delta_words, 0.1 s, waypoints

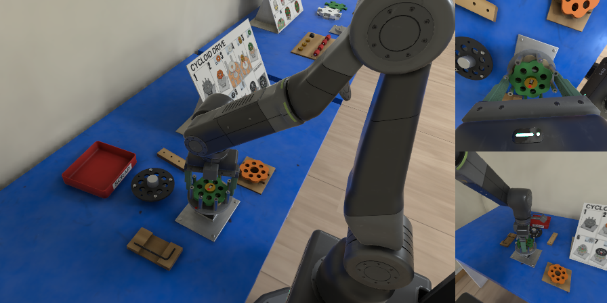R 14 631 524, 0 100 0, 99 0 -10, 97. Base. Camera 736, 6 69 72, 100 -9 0

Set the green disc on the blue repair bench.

R left 1 tipaway 0 close 38 B500500501
